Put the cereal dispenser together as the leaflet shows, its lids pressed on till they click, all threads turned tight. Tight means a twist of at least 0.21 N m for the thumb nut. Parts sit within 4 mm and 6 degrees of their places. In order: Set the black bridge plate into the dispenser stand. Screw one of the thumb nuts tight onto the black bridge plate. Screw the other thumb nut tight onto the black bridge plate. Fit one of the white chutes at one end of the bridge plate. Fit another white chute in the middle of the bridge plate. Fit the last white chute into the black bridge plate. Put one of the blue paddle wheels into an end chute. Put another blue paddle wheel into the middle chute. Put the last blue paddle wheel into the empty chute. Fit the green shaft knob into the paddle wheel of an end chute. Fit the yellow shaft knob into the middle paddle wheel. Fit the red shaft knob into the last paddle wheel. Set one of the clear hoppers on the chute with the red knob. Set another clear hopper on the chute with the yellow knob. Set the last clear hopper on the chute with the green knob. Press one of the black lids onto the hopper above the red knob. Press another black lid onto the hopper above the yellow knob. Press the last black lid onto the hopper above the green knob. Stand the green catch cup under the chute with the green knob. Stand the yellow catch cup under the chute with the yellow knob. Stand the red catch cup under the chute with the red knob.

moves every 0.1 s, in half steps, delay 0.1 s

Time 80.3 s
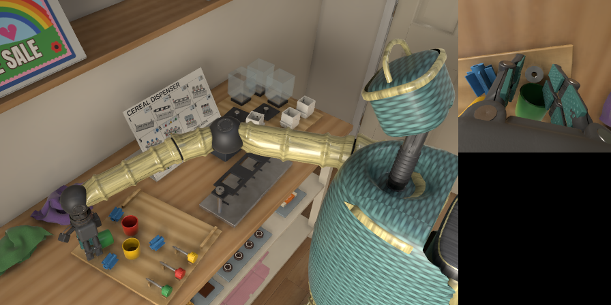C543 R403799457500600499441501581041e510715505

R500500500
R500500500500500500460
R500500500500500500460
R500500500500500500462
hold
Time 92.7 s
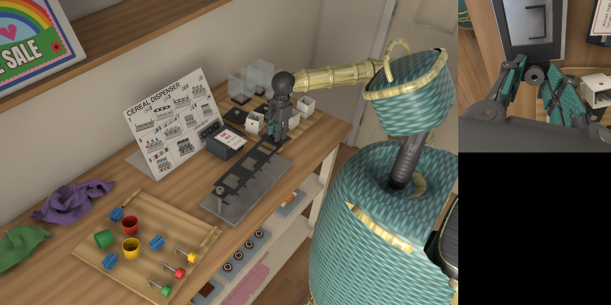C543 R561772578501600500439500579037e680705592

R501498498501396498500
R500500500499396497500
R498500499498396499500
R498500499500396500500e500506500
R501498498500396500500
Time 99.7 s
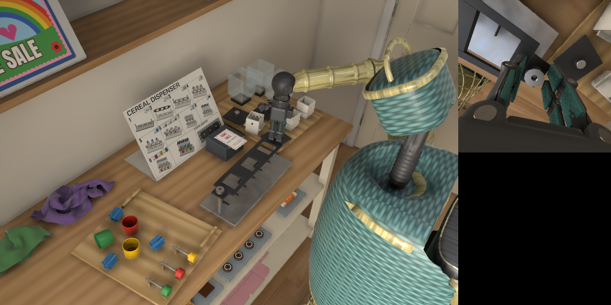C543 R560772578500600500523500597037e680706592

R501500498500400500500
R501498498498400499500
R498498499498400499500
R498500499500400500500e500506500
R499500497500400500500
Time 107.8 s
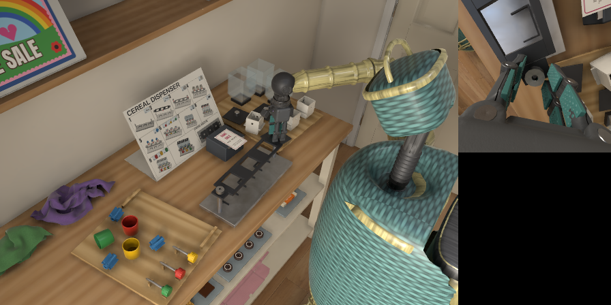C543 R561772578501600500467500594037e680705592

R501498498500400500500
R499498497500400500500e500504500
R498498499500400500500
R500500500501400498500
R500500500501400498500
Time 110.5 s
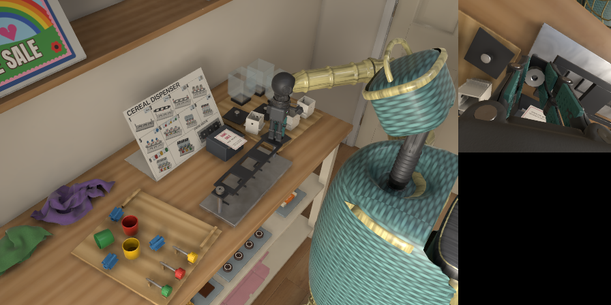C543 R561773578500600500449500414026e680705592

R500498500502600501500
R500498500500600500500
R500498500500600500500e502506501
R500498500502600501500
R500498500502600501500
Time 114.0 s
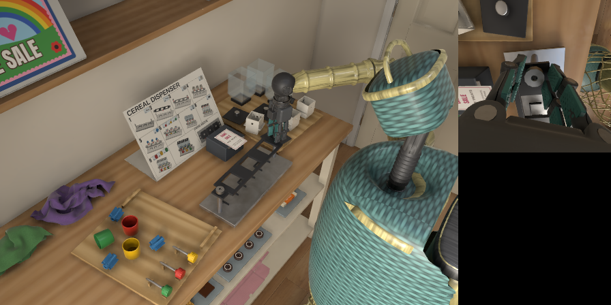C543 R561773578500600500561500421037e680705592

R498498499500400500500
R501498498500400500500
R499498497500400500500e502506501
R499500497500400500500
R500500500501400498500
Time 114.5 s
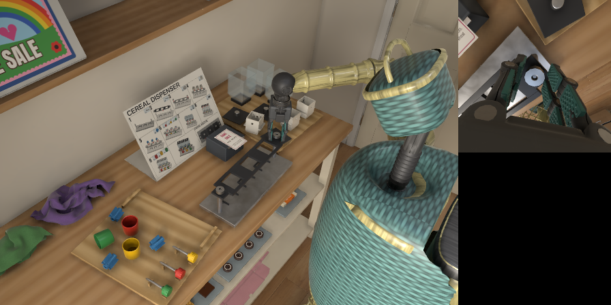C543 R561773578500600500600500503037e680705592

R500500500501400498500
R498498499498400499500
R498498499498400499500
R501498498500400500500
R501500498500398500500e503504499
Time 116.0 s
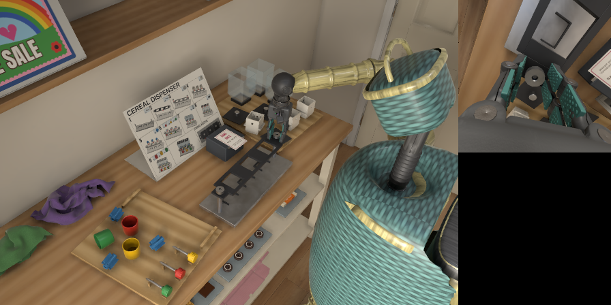C543 R561773578500600500406500533037e680705592

hold
R501500498500500500481
hold
hold
hold
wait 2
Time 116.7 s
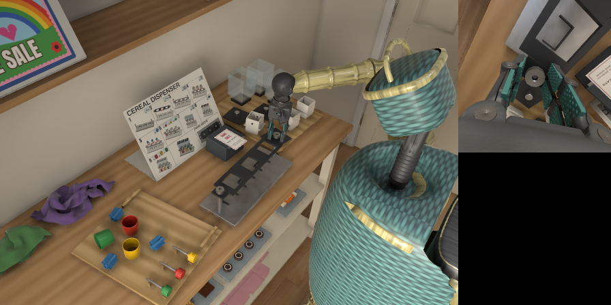C543 R561773578500600500404500529037e680705592

hold
hold
hold
hold
R500498500500542500490
R500498500500584500500
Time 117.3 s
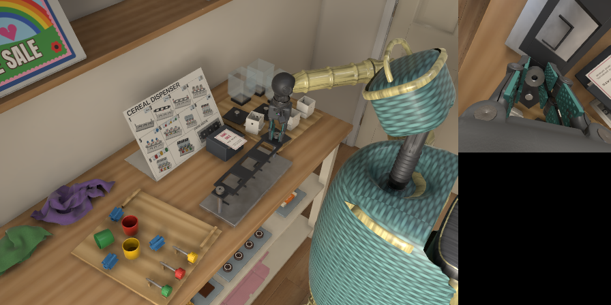C543 R561773578500600500404500529026e680705592

R500500500500602500500
R498500499500602500500
R498500499500602500500e497506501
R500500500502600501500
R500500500502602501500
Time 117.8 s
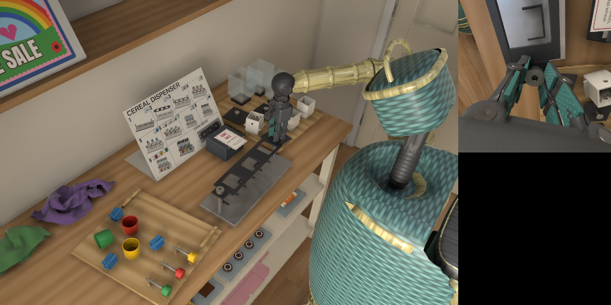C543 R561773578500600500461500592026e680705592

R500500500502600501500
R500500500502600501500
R500500500502600501500
R500500500502602501500e500506500
R500500500502602501500
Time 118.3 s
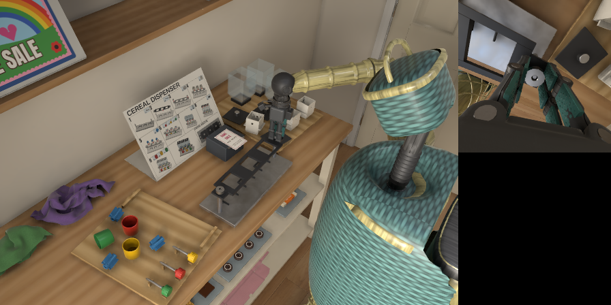C543 R561773578500600500552500586026e680705592

R500500500502600501500
R500500500503600499500
R500500500503600499500
R500500500503602499500
R500500500502590501500
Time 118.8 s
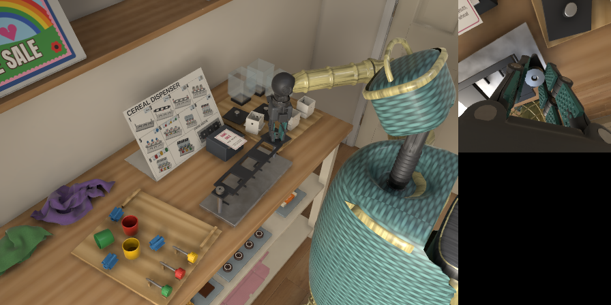C543 R561773578500600500600500509026e680705592

R500500500500554500500
hold
hold
R500500500500502500511
hold
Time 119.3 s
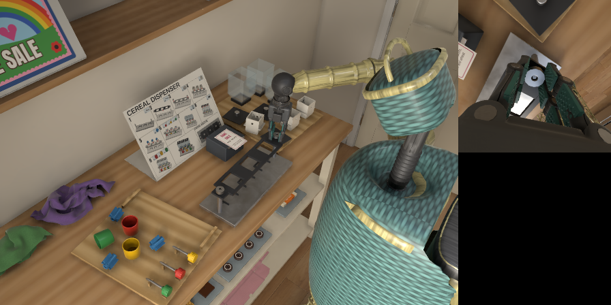C543 R561773578500600500595500468026e680705592

hold
R499498497
hold
R497480501e500502500
R496458505e496500500
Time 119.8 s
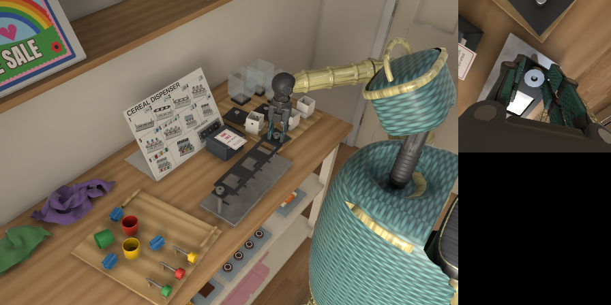C543 R561773578500600500594500467038e680705592

R486460531500502500500
R474482565500506500538
R465504588500506500500
R462514590500506500500
R463516589502506501500
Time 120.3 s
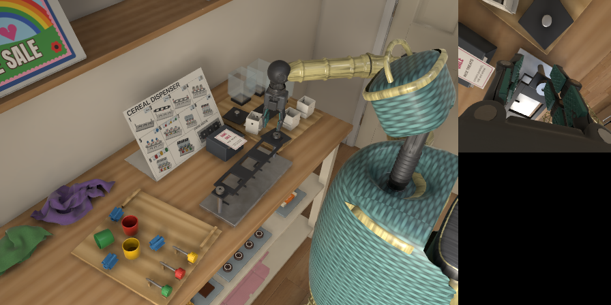C543 R556767590500600500593500464056e676704593

R463516589502506501500
R463518589502506501500
R464520587502506501500
R470520574e465508508
R477516558504504502500
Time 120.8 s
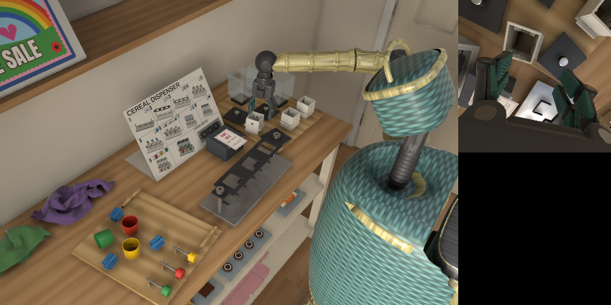C543 R546772614500600499591500459076e665703596

R487508533
hold
hold
R499498497
R498500499
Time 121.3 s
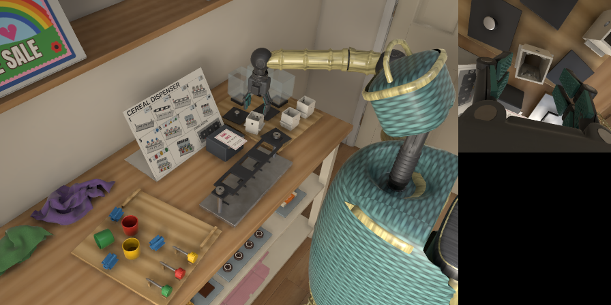C543 R543774623499600500590501457076e661704597

R496514498
R494534495498500499500
R494548495
R496552498
R500548500
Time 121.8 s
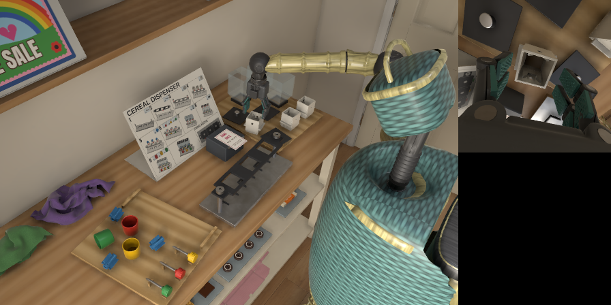C543 R542780622500600500591500458076e659705598

R501538498
R499524497
hold
hold
R501498498500498500460
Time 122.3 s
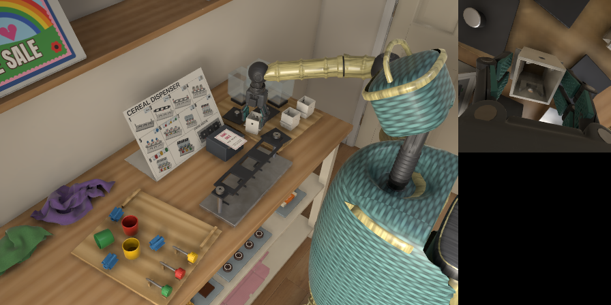C543 R542789622500600500590500457076e658707598

R500500500500498500460
R500500500500500500460
R501500498500500500490
R499500497500500500490
R499500497500500500490
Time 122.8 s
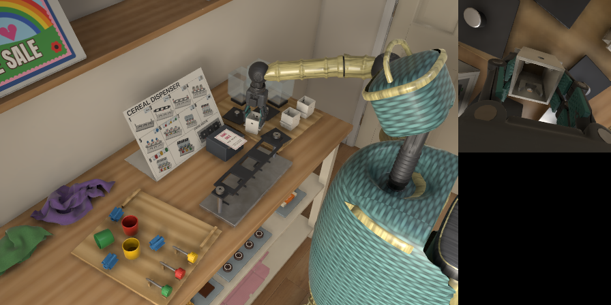C543 R542789622499600500591500458059e658707598

hold
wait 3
R499468497501494498500
R499436493501486498500
R496410480500478500500e510482498
R492402465500470500500e505482498
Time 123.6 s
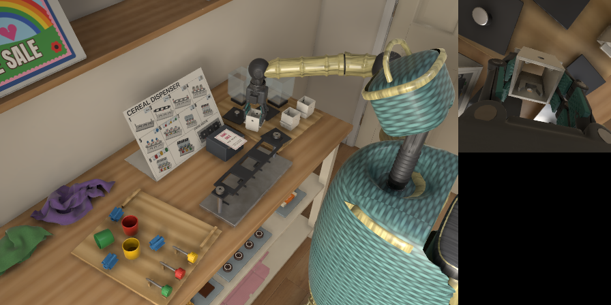C543 R542783622500600500593500463059e658705598

R487406448500466500500
R482416434498466499500
R480428420498466499500
R477438408500466500500
R476450400500466500500
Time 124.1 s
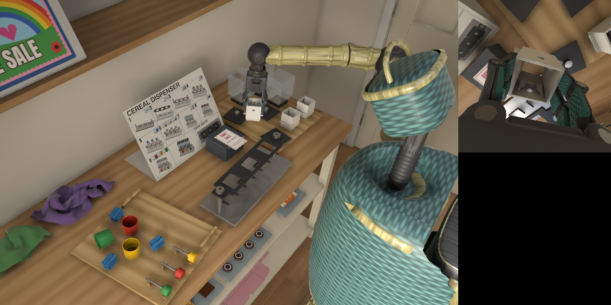C543 R538760608499600500600501492059e659699597

R474460400498468499500e474486503
R475470398498468499500e467494504
R474478395498466499500
R473484392498466499500
R474486391498466499500
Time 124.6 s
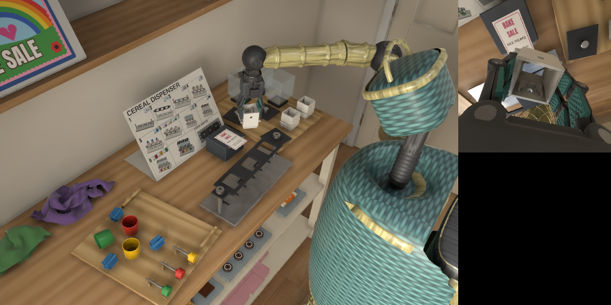C543 R532750581499600500597500523059e651695598

R474492391498466499500
R474498391499466502500e440494501
R474502391499466502500
R475506393498468499500
R475512393498468499500
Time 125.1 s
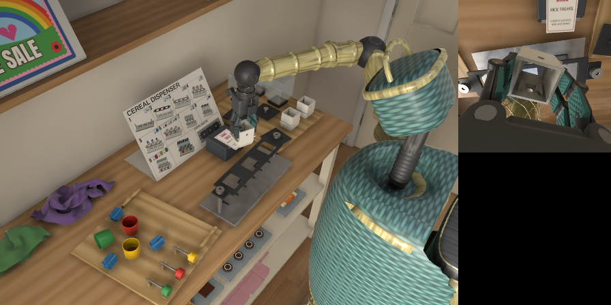C543 R525748552499600500585501552059e636692599

R475518393498466499500e421498494
R475524393497466501500e417504490
R475530402497468501500e419508489
R482536425498474499500
R489536453500480500500
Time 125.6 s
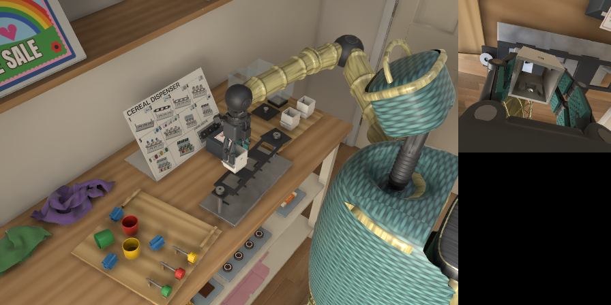C543 R518754524500600499565500576059e614691597

R496524476499488502500
R498506490
R499498497
hold
hold
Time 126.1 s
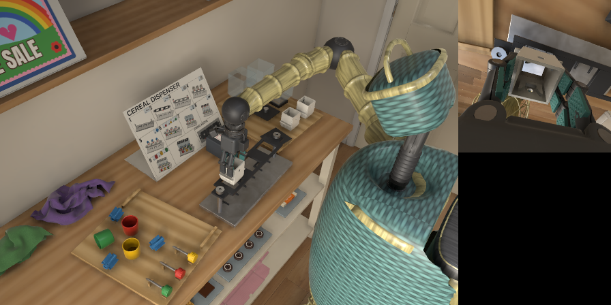C543 R517759517500600499558501582059e608692596

R500500500
R502500501
R501500503
R502500501
hold
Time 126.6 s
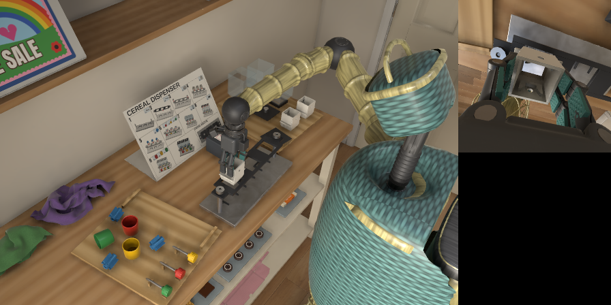C543 R517759518500600499558501582059e609692596

hold
hold
R501510498500502500500
R503522499
R503530499
R500532500
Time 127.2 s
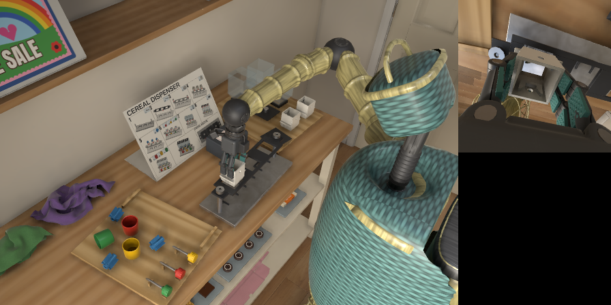C543 R517762518500600499558501581059e609693596

R501534498e494522499
R500532500e496522500
R500520500
hold
hold
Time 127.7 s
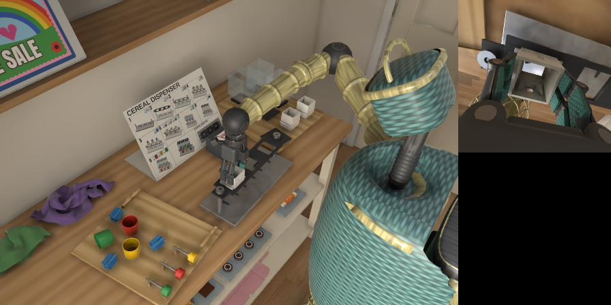C543 R517769518500600499558501581059e608698596

R500502500500500500515
hold
hold
hold
R499494497
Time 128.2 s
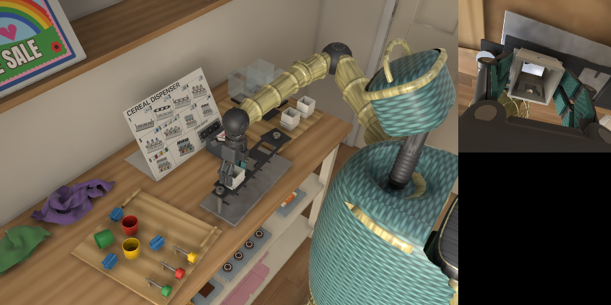C543 R517770518500600499558501581074e608698596

R499468497
R503442504
R518440528500502500500
R533452557e574488512
R546474581498502499500e595504514
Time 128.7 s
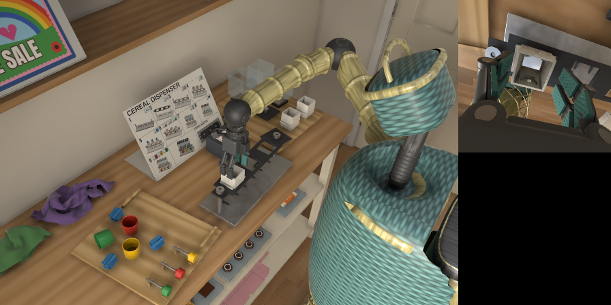C543 R519760520500600499559501581074e612693597

R550492592e602514513
R552504593501502498500e601520510
R552508593
R554512592502502501500
R554512592502504501500
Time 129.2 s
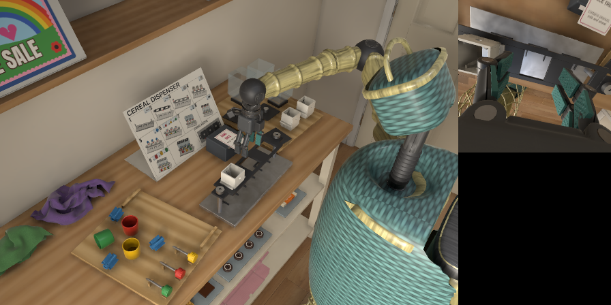C543 R532758544500600498560501580074e639696599

R553512594e590522492
R550512592501502498500
R552514593
R552514591503502499500
R552516591
